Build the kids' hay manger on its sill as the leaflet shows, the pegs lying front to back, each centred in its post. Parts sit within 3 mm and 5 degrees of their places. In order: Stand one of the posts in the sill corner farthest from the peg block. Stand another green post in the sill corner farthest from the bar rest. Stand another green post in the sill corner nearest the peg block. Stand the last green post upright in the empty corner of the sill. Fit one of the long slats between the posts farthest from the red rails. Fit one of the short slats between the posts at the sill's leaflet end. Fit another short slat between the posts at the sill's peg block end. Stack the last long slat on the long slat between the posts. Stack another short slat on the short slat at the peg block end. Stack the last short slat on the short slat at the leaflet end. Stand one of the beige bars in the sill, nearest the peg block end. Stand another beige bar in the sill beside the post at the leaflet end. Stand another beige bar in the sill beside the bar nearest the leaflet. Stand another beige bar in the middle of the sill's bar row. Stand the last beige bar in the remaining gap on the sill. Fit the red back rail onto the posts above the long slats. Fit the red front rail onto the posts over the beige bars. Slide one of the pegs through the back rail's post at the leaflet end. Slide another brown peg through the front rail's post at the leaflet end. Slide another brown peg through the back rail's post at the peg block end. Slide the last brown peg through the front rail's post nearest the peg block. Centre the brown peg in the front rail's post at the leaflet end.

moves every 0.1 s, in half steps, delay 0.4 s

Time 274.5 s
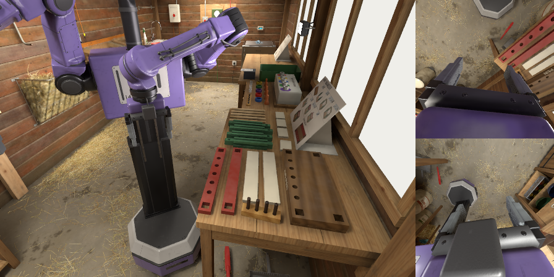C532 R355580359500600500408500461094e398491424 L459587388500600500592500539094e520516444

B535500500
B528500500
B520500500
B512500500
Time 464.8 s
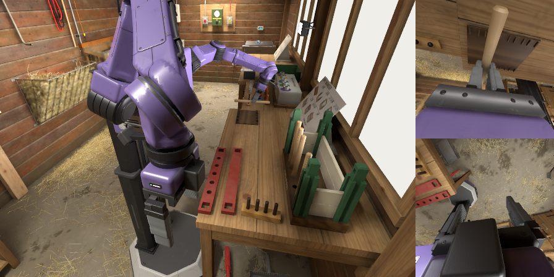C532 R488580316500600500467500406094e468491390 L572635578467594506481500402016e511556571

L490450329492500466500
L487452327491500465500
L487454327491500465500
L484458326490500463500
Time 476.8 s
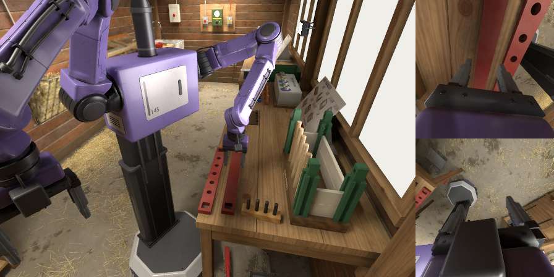C532 R436580308500600500436500423094e444491384 L526642429500600499402500520057e559529480

L501570502
L501576502
L500568500
L500554500
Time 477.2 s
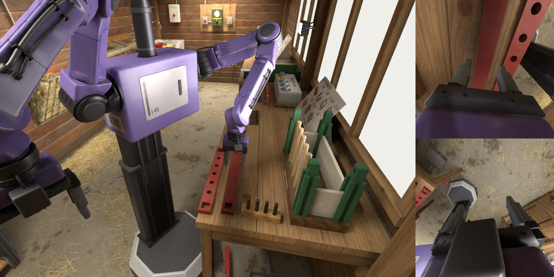C532 R436580308500600500436500423094e444491384 L526642429500600500402500520057e560530480

L500536500
L501524502
hold
L500506500500500500480
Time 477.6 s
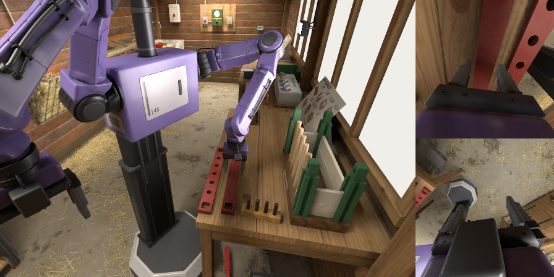C532 R436580308500600500436500423094e444491384 L526653429500600500402500520057e561537475

hold
hold
hold
L500498500
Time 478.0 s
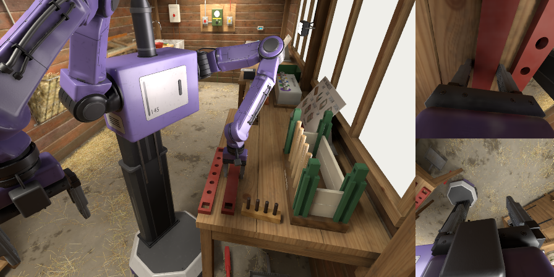C532 R436580308500600500436500423094e444491384 L526658429500600500402500520057e561540472

L500492500
L500480500
L500460500
L500442500
L500426500
L498420501
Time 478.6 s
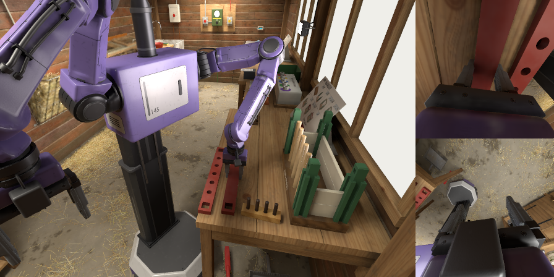C532 R436580308500600500436500423094e444491384 L526658429500600500402500520045e561540472

L498438501
L498462501
hold
hold
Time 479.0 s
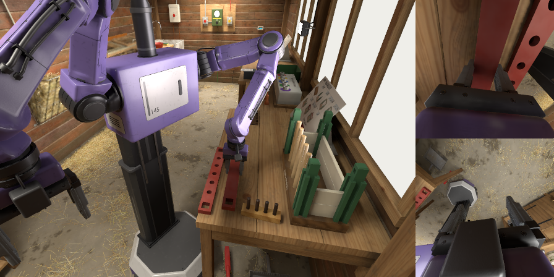C532 R436580308500600500436500423094e444491384 L526649429500600500402500520045e560533477

hold
hold
L516474497
L537444495
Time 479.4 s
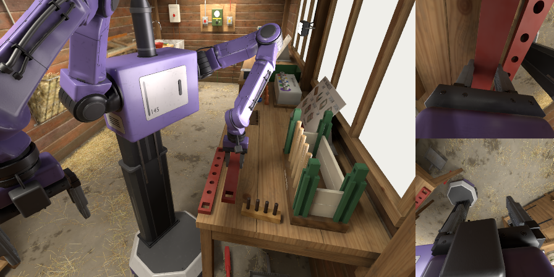C532 R436580308500600500436500423094e444491384 L526643429500600500402500520045e560530480

L559408489
L573384487
L581366486
L586354486
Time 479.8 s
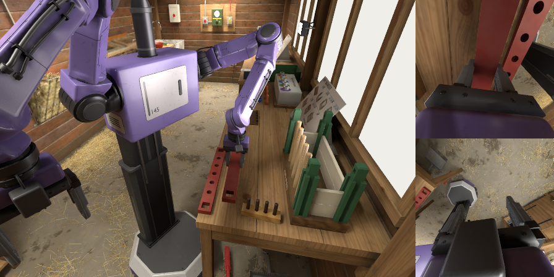C532 R436580308500600500436500423094e444491384 L528640429500600500402500520045e559528482

L591350484
L597352481
L607360479
L618372476
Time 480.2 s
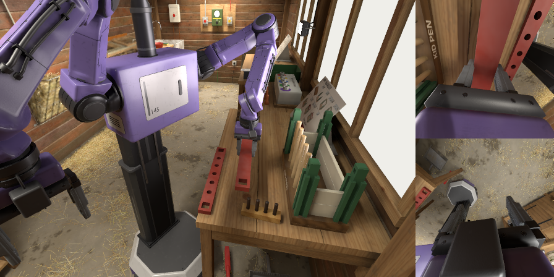C532 R436580308500600500436500423094e444491384 L540622427500600500402500520045e556521495

L632388472
L644408469
L656432466
L663456463
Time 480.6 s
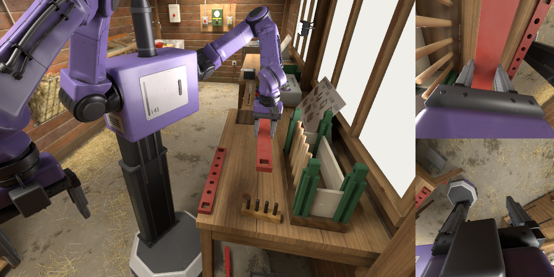C532 R436580308500600500436500423094e444491384 L555601424500600500402500520045e552516502

L667480463
L667500463
L654514467
L636520471
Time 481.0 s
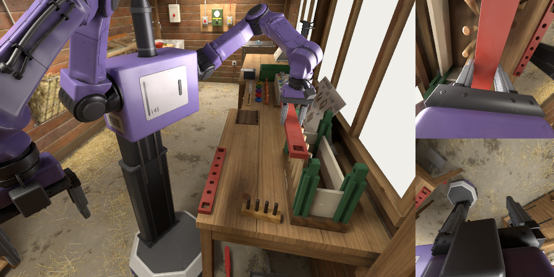C532 R436580308500600500436500423094e444491384 L575589420499600500402499520045e552515499

L611522475
L586522482
L556516488
hold
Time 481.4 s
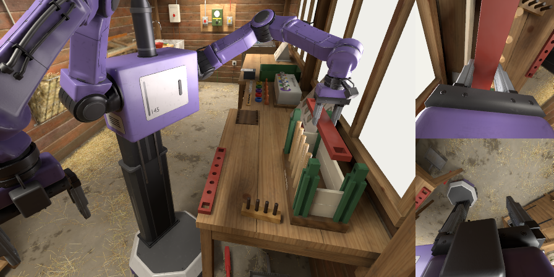C532 R436580308500600500436500423094e444491384 L602589414499600500402499520045e556521482

L512504497
hold
hold
hold
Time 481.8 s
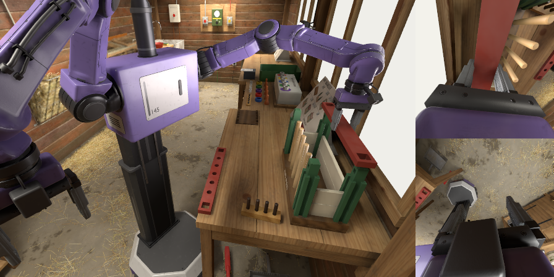C532 R436580308500600500436500423094e444491384 L613592411500600500402500520045e557528474

L500502500
L500504500
L498508501
L498512501
L498516501
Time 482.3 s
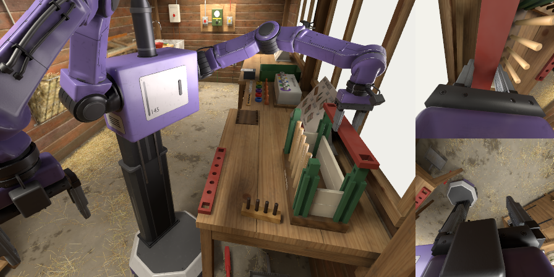C532 R436580308500600500436500423094e444491384 L614592411500600500402500520045e557528473

L500520500
L500522500
L500524500
L500524500
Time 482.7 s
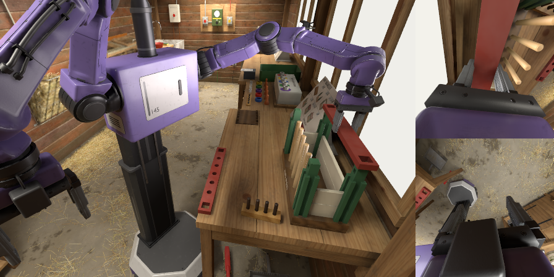C532 R436580308500600500436500423094e444491384 L613594411500600500402500520045e558529473

L498524501
L498524501
L498522501
L500522500
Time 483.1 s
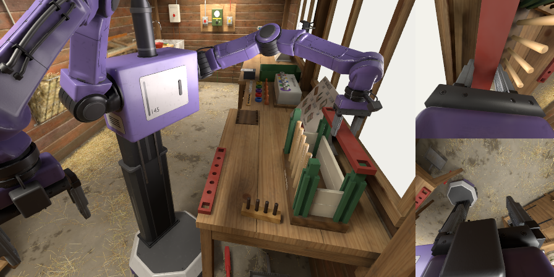C532 R436580308500600500436500423094e444491384 L614597411500600500402500520045e558530473

L500522500
L500522500
L500522500
L498518501
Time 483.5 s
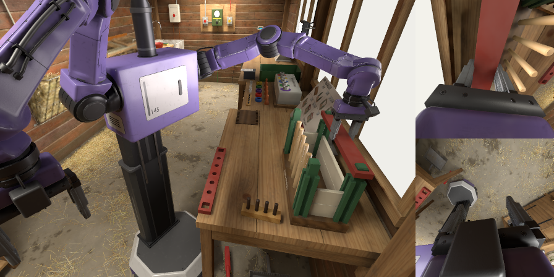C532 R436580308500600500436500423094e444491384 L613601411500600500402500520045e559531473

L498514501
hold
hold
hold
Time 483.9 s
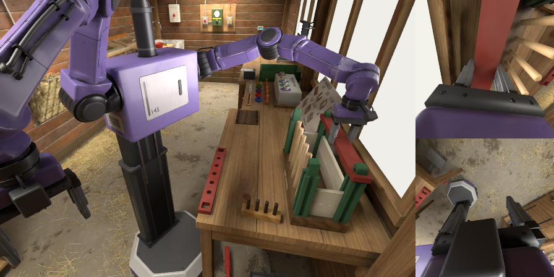C532 R436580308500600500436500423094e444491384 L614605411500600500402500520045e560533473

hold
hold
L500500500500500500517
hold
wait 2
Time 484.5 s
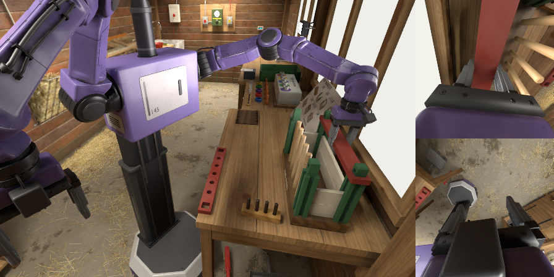C532 R436580308500600500436500423094e444491384 L613606411500600500402500520045e560534473

L500496500
L500488500
L500476500
L500462500
L500442500
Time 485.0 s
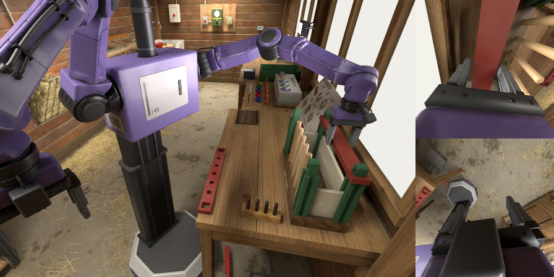C532 R436580308500600500436500423094e444491384 L613606411500600500402500520062e560534473

L500418500e482464499
L475412507e480446520
L429428518
L381456528502500499495
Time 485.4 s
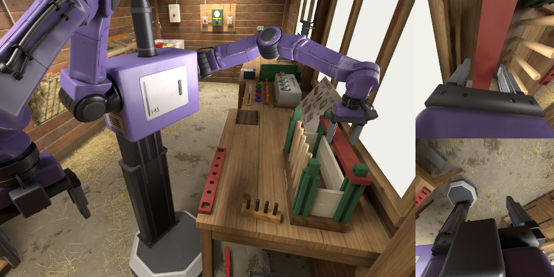C532 R436580308500600500436500423094e444491384 L613602411500600500402500520062e559533473

L346484537505500498500
L327506539508500499500
L322524537513500499500
L321540531515500500500
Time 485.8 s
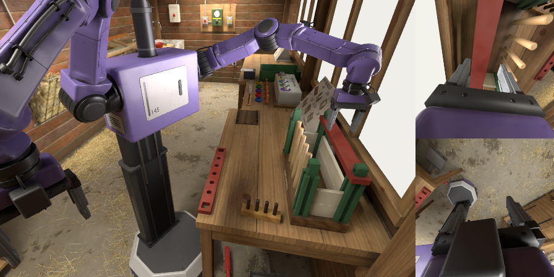C532 R436580308500600500436500423094e444491384 L606590413501600500402501520062e556523480

L324554527517500499500e480472520
L328566526517500499500e484478498
L331578524517500499500
L335586522517500499500
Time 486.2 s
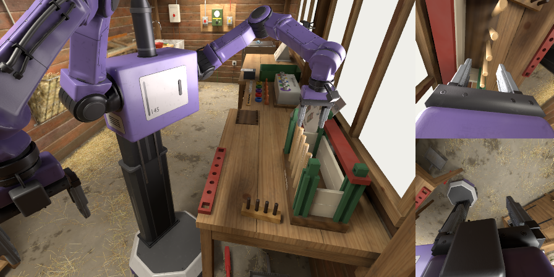C532 R436579308500600500436500423094e444491384 L584591418502600504402501520057e553516490

L339596521517500499500
L344602518514500498500
L348608517514500498500
L351612515513502499500
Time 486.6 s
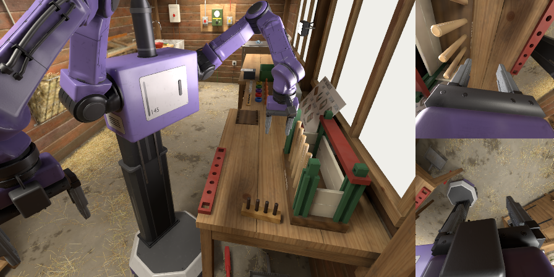C532 R436580308500600500436500423094e444491384 L558601421503599513402501520057e551512492

L353616514511500500500
L362614515
L376606515503500501500
L395592514
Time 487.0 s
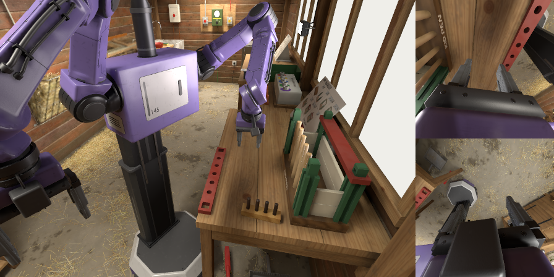C532 R436580308500600500436500423094e444491385 L532618424506597522402501520057e551515476

L413576512e480548419
L439554510
L463532505
hold
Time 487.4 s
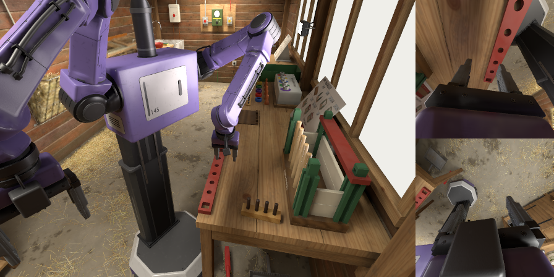C532 R436580308500600500436500423094e444491385 L515633426506597525402501520057e550521462

hold
L498502501
hold
hold
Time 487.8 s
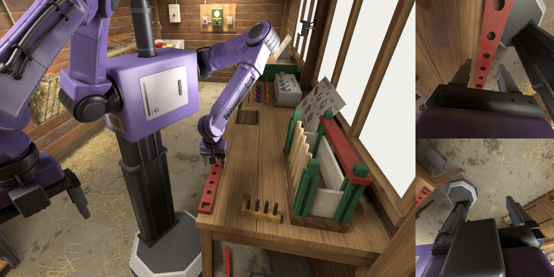C532 R436580308500600500436500423094e444491385 L505641428506597525402501520057e547527451

L502524504501500502500
L501548506
L502570510
L501574513
L503566512
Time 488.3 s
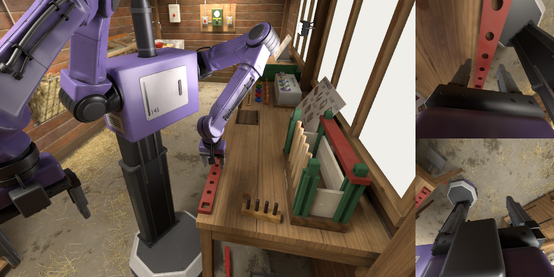C532 R436580308500600500436500423094e444491385 L505642428505597525402500520057e547528451

L502554510
L501536506
L500524504
hold
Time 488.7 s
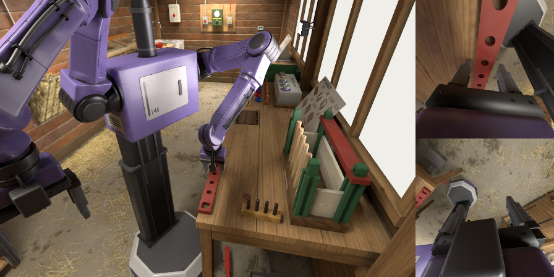C532 R436580308500600500436500423094e444491385 L505651429505597525402499520057e547533448

L500506500500500500480
hold
hold
hold
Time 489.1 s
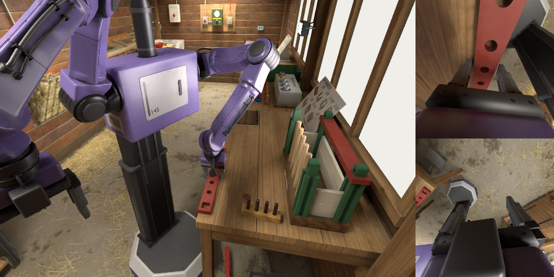C532 R436580308500600500436500423094e444491385 L506657430505597525402500520057e547538446

hold
L500492500
L500482500
L500460500
L500442500
L500424500
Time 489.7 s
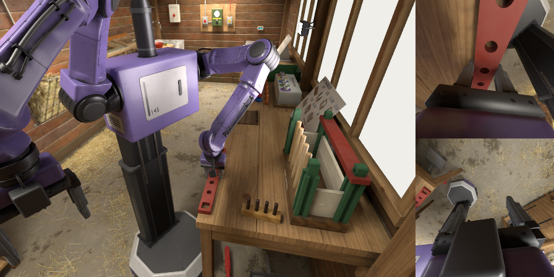C532 R436580308500600500436500423094e444491384 L506657430505597525402499520046e547539445

L501420502
L498438501
hold
hold
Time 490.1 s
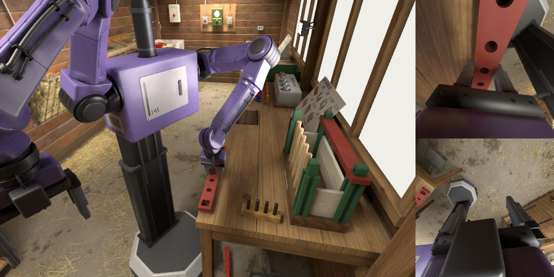C532 R436580308500600500436500423094e444491384 L506652430505597525402500520046e548534449

L500494500
hold
hold
L525484493e503482516
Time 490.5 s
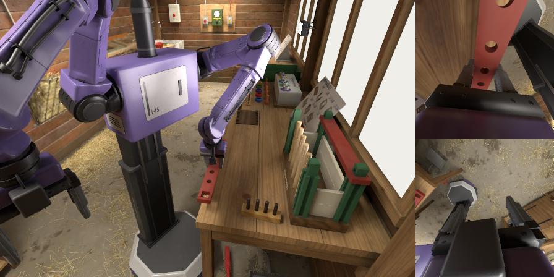C532 R436580308500600500436500423094e444491384 L506643430505597525402500520046e548529452

L551466486
L583440479
L601418477
L614398476
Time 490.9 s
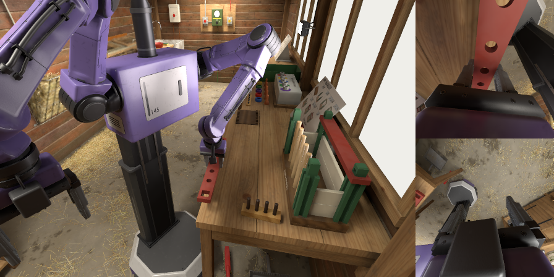C532 R436580308500600500436500423094e444491384 L506642430505597525402499520046e548528453

L617384477
L617376479
L616374482
L619374483
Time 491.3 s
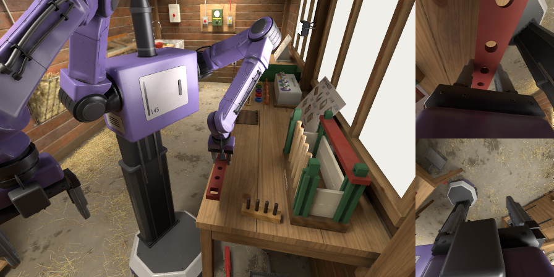C532 R436580308500600500436500423094e444491384 L518634427505597525402499520046e550521464

L622376484
L628382483
L634390482
L641406484
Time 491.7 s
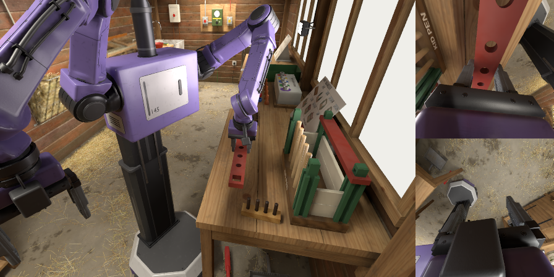C532 R436580308500600500436500423094e444491384 L533618424505597525402499520046e550514475

L646424484
L640450484
L627474486
L606494488
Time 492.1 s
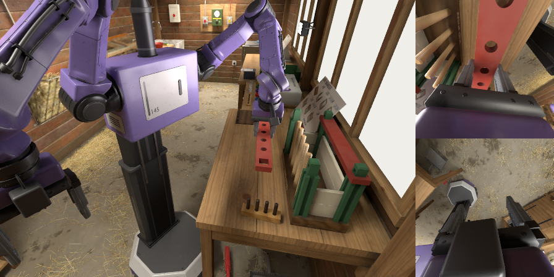C532 R436580308500600500436500423094e444491384 L552600421504597525402499520046e548510483

L583504490e508520468
L554506494e505514476
L529504496e500506485
hold
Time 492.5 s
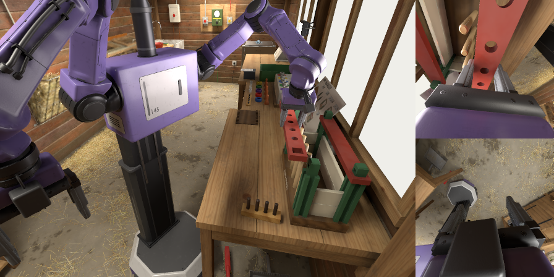C532 R436580308500600500436500423094e444491384 L573590419504597525402499520046e548510481

hold
hold
hold
L500502500
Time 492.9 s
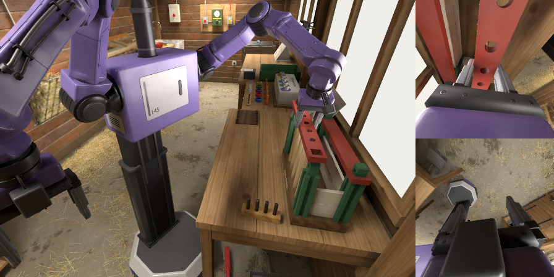C532 R436580308500600500436500423094e444491385 L584591418504597525402499520046e550513477

L499506498
L499510498499498498500
L499514498
L500518500
L498520501500500500500
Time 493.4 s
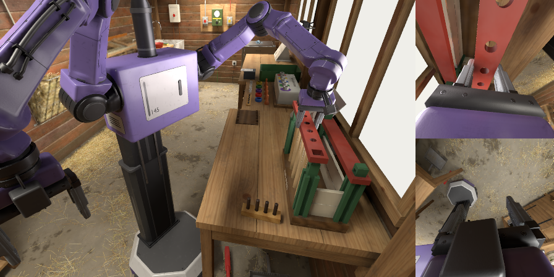C532 R436580308500600500436500423094e444491385 L584591417505597525402500520046e549513477

L498524501
L498526501
L500526500
L500524500
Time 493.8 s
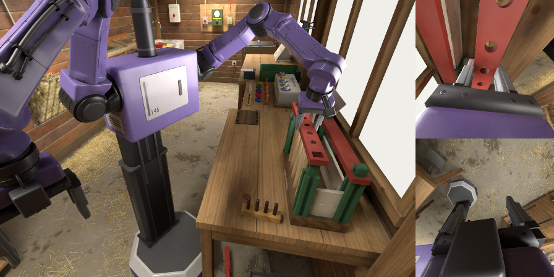C532 R436580308500600500436500423094e444491385 L584593417505597525402500520046e550514477

L500522500
L500522500
L500522500
L500522500
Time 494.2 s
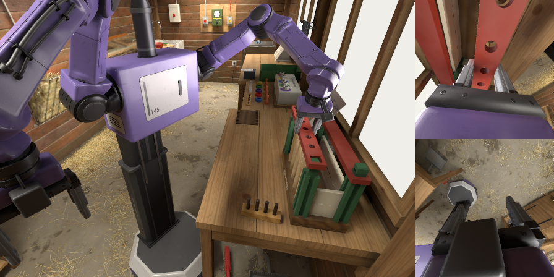C532 R436580308500600500436500423094e444491384 L584597417505597525402500520046e551516476

L500522500
L498522501
L498518501
L500514500
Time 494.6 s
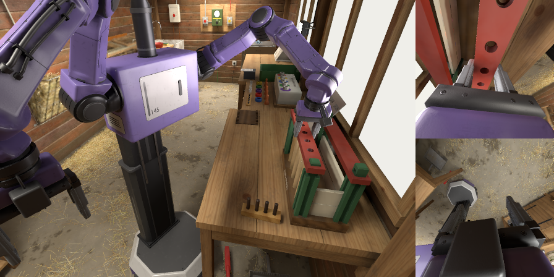C532 R436580308500600500436500423094e444491384 L584601417505597525402500520046e552517476

hold
hold
hold
hold
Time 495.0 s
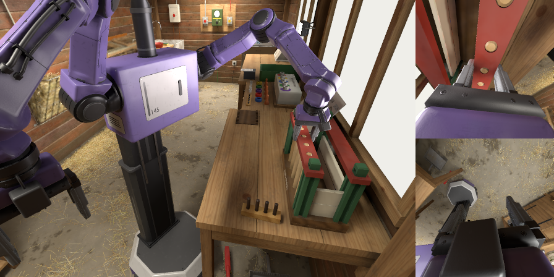C532 R436580308500600500436500423094e444491385 L584604417505597525402500520046e553518475

L500502500500500500516
hold
hold
hold
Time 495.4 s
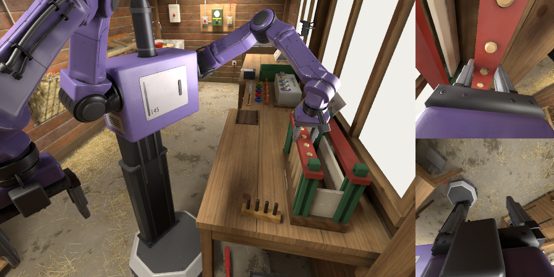C532 R436580308500600500436500423094e444491384 L584605417505597525402500520046e553519475

L500498500
L499490498
L498482496
L499470492
L497456488
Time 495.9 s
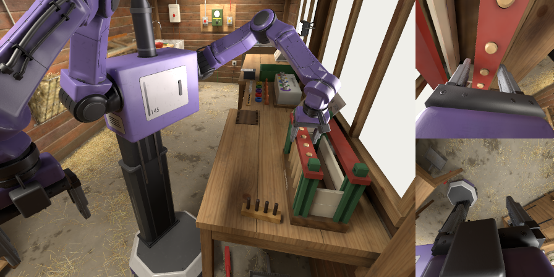C532 R436580308500600500436500423094e444491384 L584605417505597525402500520062e553519475

L497432484
L489416481496500502500
L456430475484504507500
L418462473466508517460
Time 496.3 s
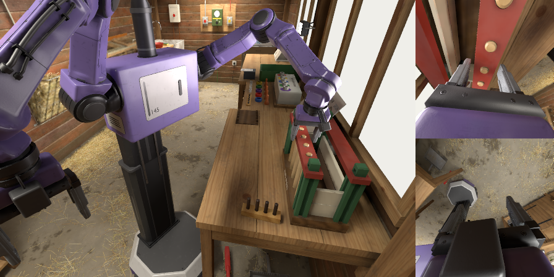C532 R436580308500600500436500423094e444491384 L584602417505597525402500520062e552517475

L390500468449512527500
L379528464436514533500e534536612
L380546455428516534500
L383558449423516534500
